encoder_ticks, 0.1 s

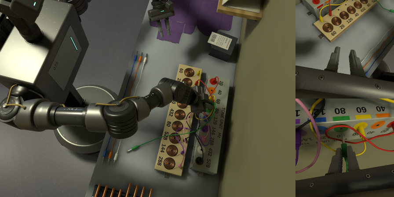R joints 104 -4 -124 67 -38 -16 -30, 758 30 139, 72 20 -67, -26 97 0, 12. L joints 102 74 -87 128 -56 10 95, 478 300 211, 38 -55 -74, -82 -57 0, 22. Torso joints 667. Base. Camera 572 -389 1138, -9 35 -93, 97 26 0
3230,2003,638,2813,1615,1863,1712,12,3203,2895,1054,3499,1408,2159,3131,22,667,0,0,2048

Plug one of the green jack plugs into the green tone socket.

3219,2001,635,2812,1622,1854,1710,0,3203,2894,1054,3499,1408,2159,3131,22,667,0,0,2048
